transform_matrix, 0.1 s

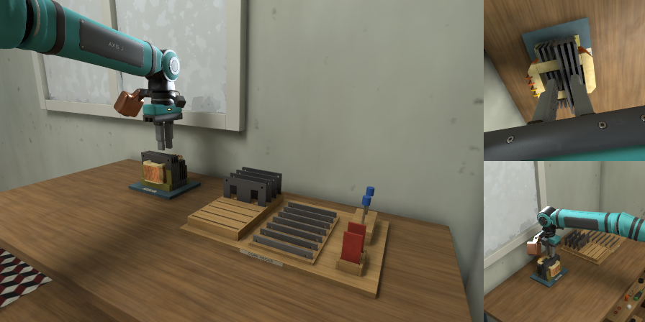R 789 -193 139, 0 0 -100, -92 40 0, 20. Camera -11 -509 324, 96 10 -27, 11 -99 1
matrix: -0.396 -0.918 -0.003 0.789 -0.918 0.396 0.004 -0.193 -0.002 0.004 -1.000 0.139; gripper: 0.020

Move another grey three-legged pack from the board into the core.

matrix: -0.397 -0.918 -0.003 0.762 -0.918 0.397 0.004 -0.244 -0.002 0.004 -1.000 0.142
